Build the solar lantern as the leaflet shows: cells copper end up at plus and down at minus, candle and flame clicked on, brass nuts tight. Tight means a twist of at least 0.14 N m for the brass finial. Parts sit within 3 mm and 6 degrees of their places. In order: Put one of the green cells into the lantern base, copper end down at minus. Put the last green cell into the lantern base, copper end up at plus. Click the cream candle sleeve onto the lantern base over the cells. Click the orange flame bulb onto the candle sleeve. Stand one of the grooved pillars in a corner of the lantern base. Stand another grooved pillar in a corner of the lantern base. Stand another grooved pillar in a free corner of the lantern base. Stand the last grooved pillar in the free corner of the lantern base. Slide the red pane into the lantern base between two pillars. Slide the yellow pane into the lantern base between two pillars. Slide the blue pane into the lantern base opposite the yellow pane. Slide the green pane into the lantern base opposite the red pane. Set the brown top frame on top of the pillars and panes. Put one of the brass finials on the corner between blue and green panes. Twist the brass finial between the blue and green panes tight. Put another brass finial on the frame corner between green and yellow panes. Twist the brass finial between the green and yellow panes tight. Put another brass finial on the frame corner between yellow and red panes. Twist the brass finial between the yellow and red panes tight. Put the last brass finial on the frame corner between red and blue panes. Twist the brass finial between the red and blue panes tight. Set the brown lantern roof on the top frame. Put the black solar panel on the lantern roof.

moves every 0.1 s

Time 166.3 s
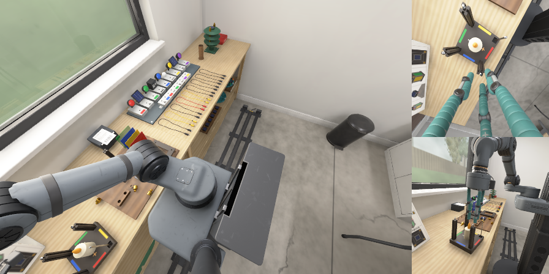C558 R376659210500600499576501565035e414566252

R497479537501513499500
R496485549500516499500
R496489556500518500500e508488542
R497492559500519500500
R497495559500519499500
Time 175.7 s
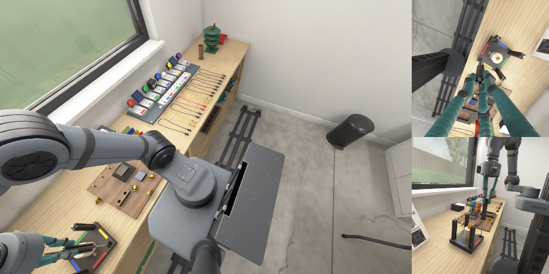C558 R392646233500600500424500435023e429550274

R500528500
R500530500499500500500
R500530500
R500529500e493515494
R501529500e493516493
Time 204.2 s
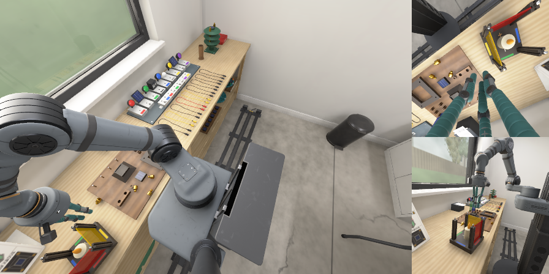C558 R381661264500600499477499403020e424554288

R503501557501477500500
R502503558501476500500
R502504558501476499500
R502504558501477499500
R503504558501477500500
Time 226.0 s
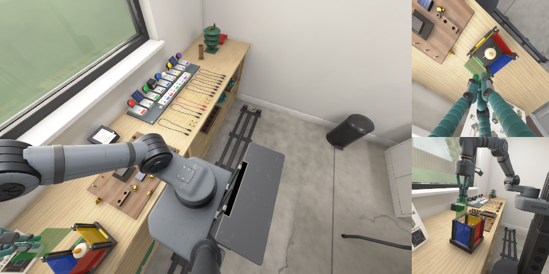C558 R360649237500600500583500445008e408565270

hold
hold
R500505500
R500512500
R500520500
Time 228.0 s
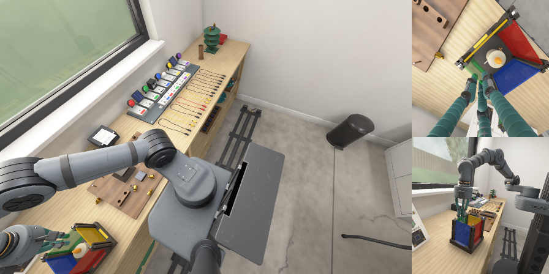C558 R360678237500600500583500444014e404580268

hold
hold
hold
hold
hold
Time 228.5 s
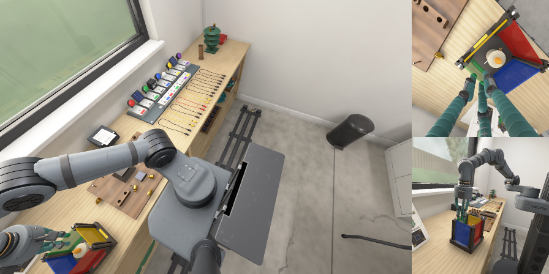C558 R360678237500600500583500444020e404580268

R500493500
R500486500
R500477500
R501472502500500500540
R505473512500499500540
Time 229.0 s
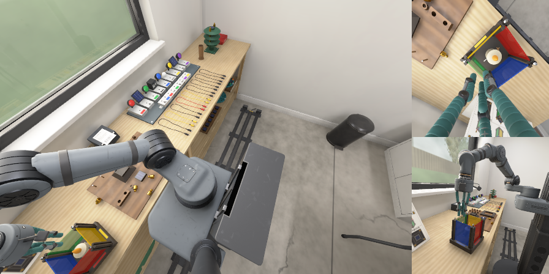C558 R360667238499600499583500445023e406574269

R511479524501499500540
R517484537501499499537
R522489547500498499500
R524494552
R525497553500498499500
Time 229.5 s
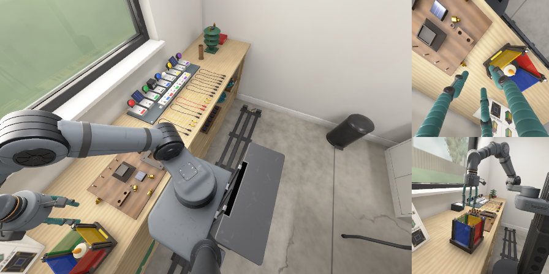C558 R370661261499600500585500447064e416563285

R525499552
R525501552500498499500e524490534
R525503553500498499500
R525504553501498499500
R524506552501498500500
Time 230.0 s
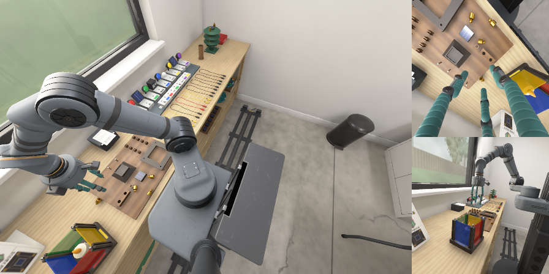C558 R382662287500600500587500450063e430556303

R524508551
R525509552500498499500
R524509553
R524512552500498499500
R524514551
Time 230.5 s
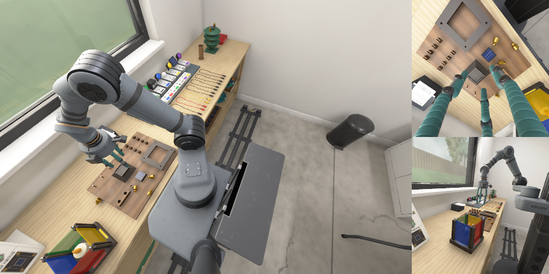C558 R396667316500600499589500453063e440554318

R524516550501498500500e513507526
R523519549
R522523547501498500500
R520528544
R516532537500499500500
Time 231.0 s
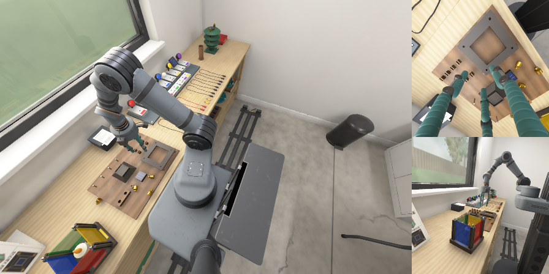C558 R409682344500600500590500457063e444560333

R513533527500499500500
R507526515
R502517505501499500500
R500508501
hold
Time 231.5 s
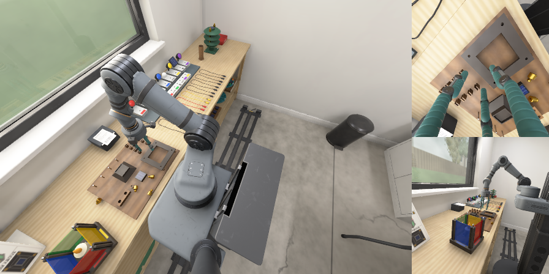C558 R412692350500600500591500458063e441568340

R500500500
hold
R500500500
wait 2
R500506500
R500513500500500501500
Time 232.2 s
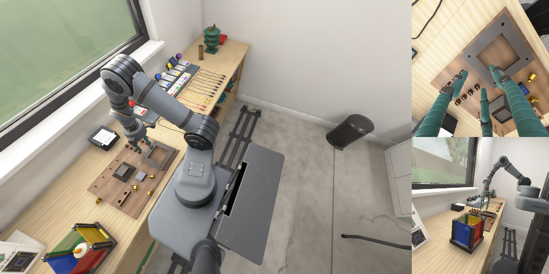C558 R412693350500600500591500458063e440569340

R500520500
R501523500
R500520499
R500513499
R500506500
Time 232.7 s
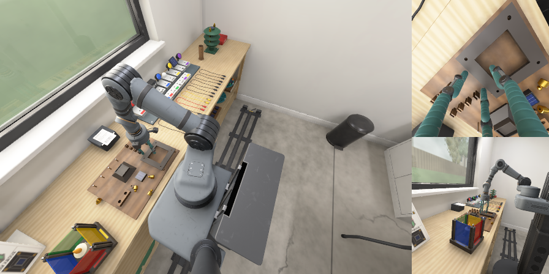C558 R412703350500600500591500458063e436576342

hold
hold
R500500500501500500460
R500500500501500500460
R499500499500500500460
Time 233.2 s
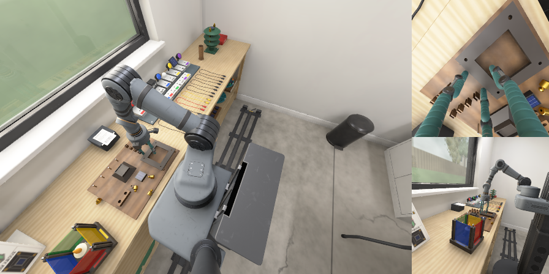C558 R412703350499600501591501458059e436576342

R500500500500500500460
R500500500500500500460
R500500500500500500460
R500500500500500500490
R500500500500500500490
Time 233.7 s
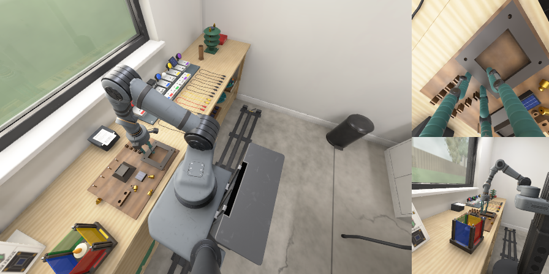C558 R412703350499600501591501458044e436576342

R500500500500500500490
hold
hold
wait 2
R500493500
R500485499500501500500
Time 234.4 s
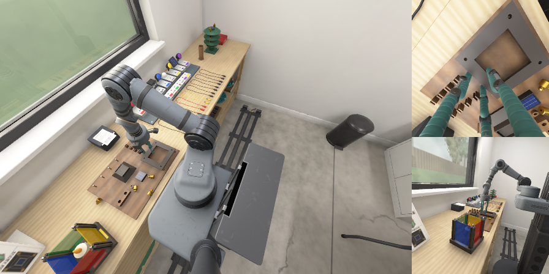C558 R412703350499600501591501458044e437575341

R499475495500505500500
R498468488499509499500
R494466474499515499500e512477479
R491469461500521499500e509479470
R490472452500523499500e503482468
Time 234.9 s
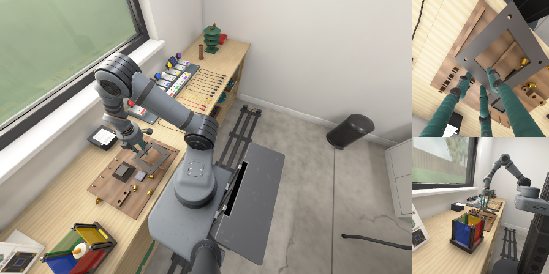C558 R410688342499600501581501442044e442563332

R488475447499523499500
R487478446499524500500
R488480446499524500500
R488481445499523500500
R488482444498523499500
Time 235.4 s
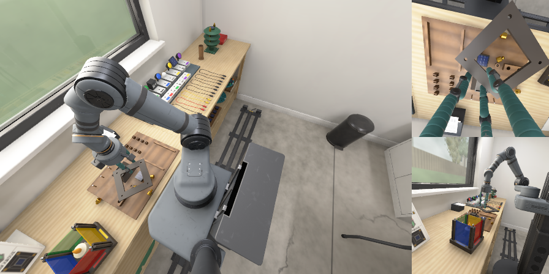C558 R403674310499600502544502410044e442556314

R487482445498523499500
R487482445499523500500
R488482445499524500500
R488482444499524500500
R487482445499523500500e492505475
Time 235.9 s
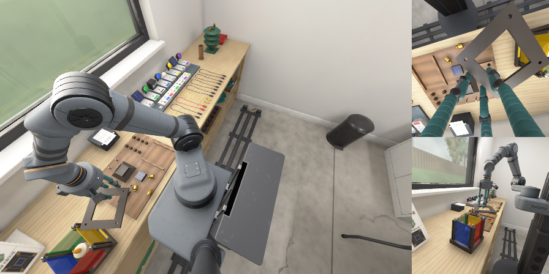C558 R396664280500600501500501400044e438554299

R487483445499523500500
R488482445498523501500
R488481446498523501500
R489482451499521501500
R490484458499518500500
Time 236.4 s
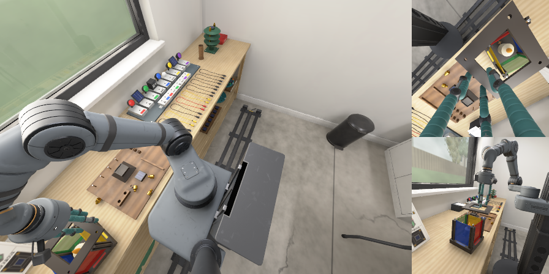C558 R390654251500600501458501409044e432557284

R493489470498513500500
R496492483498508501500
R499495492499504501500
R499497497
hold
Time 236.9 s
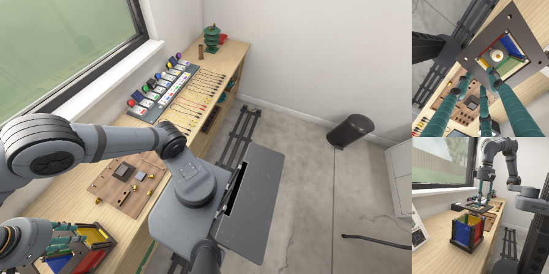C558 R388651241500600501445501417044e429558279

hold
R500499500499500501500
hold
hold
hold
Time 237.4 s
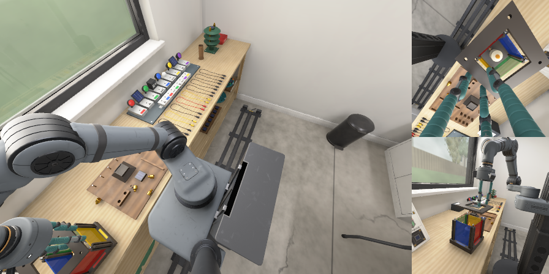C558 R388651241500600500445500417044e429558279

R499505500
R497512501
R493518503499500500500
R489520504
R488522504
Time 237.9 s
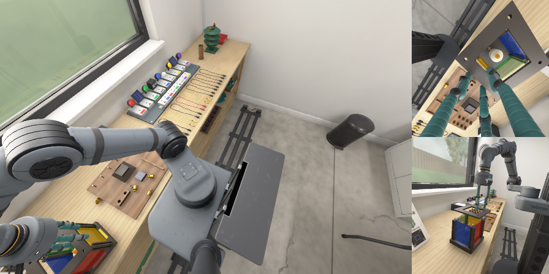C558 R386657242500600500445500416044e426562278

R489522503
R494518502
R498513501
R501509500
R501507500
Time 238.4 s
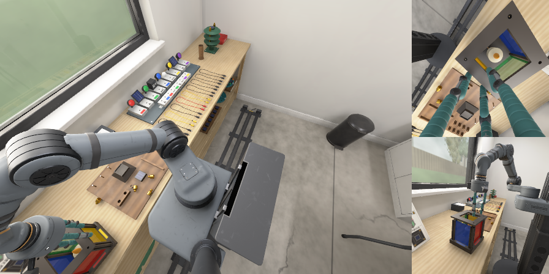C558 R382668243500600500445500417044e422567277

hold
hold
hold
R500499500
hold
R500502500
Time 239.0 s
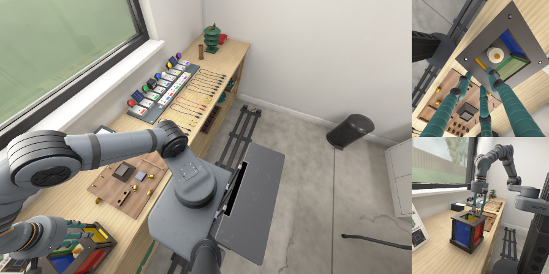C558 R382669243500600500445500417044e422567277

R500504500
R500505500
R500504500
hold
hold
hold
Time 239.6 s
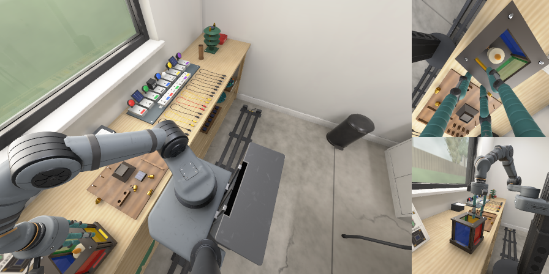C558 R382671243500600500445500417044e421568276

R500502500500500500514
hold
hold
hold
R500500500
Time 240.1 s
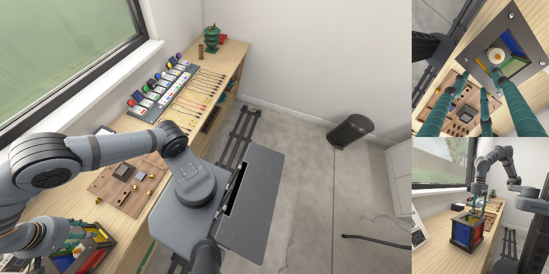C558 R382671243500600500445500417058e421569276

hold
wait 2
R500493500
R500485500e504495503
R500473500e506490505
R501462500
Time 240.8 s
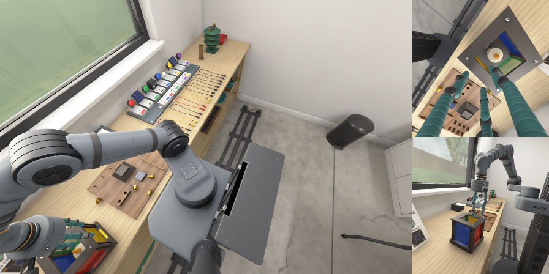C558 R382665243500600500445500417058e423566278

R500457500
R500460500
R500470500
R500481500
R500491499
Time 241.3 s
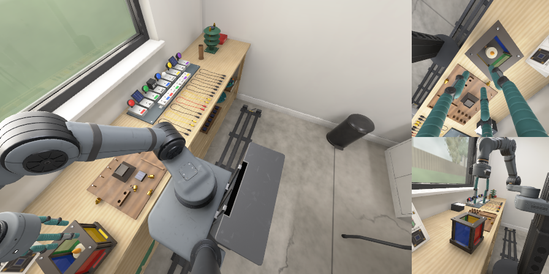C558 R382647243500600499445499417058e426558280

hold
hold
hold
R500500501 B500502500
B500508500
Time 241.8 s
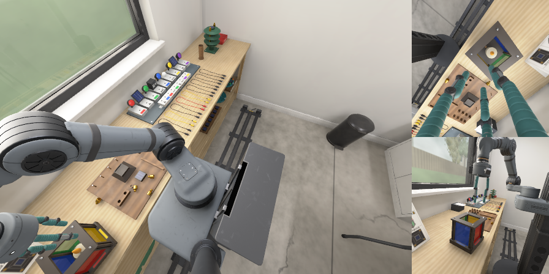C558 R382646243500600500445500417058e426558280

B500517500
B500525501
B500533501
B500541501
B501548501
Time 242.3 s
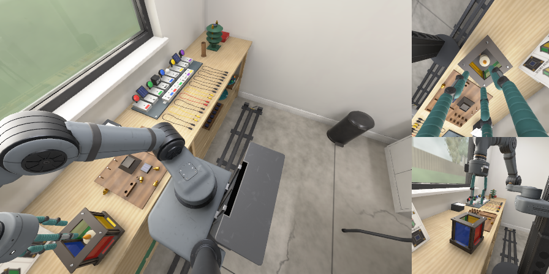C559 R382646243500600499445500417058e426558279

B501553501
B500558501
R500500499 B500563501
B500566501
B500568501
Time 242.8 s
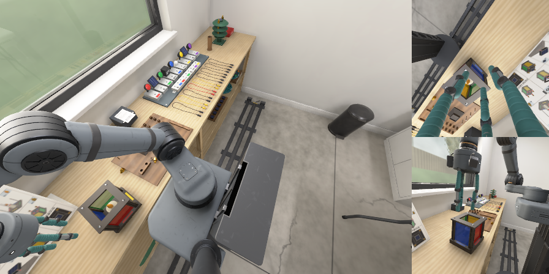C558 R382646243500600499445500417058e424558276

B501570501
B501570501
B500569501
B500567501
B501564501
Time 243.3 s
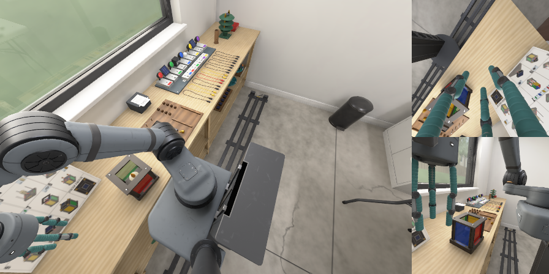C558 R382646243500600500445500417058e426558280

B501559501
B500554501
B500548501
B501542501
B501535501
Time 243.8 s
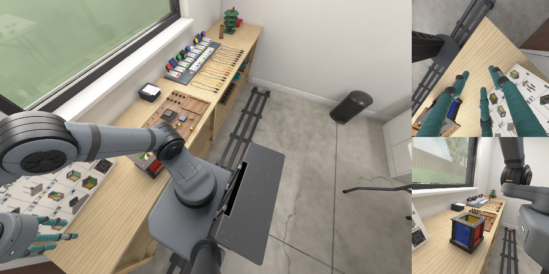C558 R382646243500600500445500417058e425558278

B500527501
B500519500
B500510500
hold
hold
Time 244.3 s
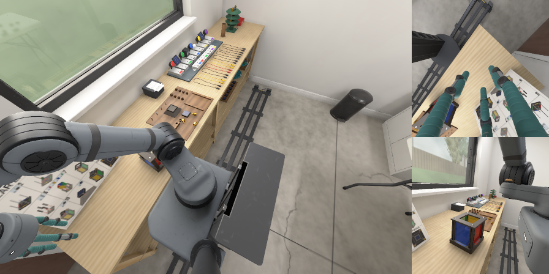C558 R382646243500600500445500417058e426558280

R502494505500501500482 B500500500
R503489510501503499500
R505487525502506499500
R509488540503508498500
R513490553504509498500
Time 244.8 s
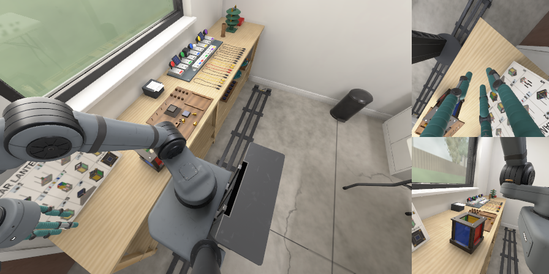C558 R384641253502600502438503421040e429554286

R514494558504509498500
R514497559505510498500
R513500559505510498500
R513502560505510497500
R514503560505511497500
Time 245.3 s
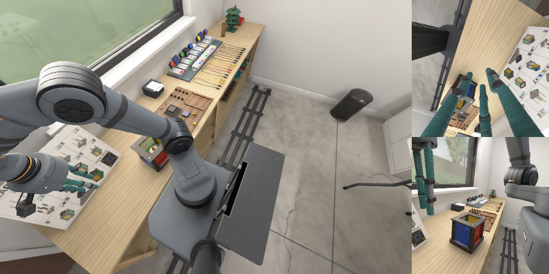C558 R392640286506599509425511435040e438549302

R514505559505511498500
R514506559506510499500
R514507559506510499500
R513509559505510499500
R513511559505510499500e506505521
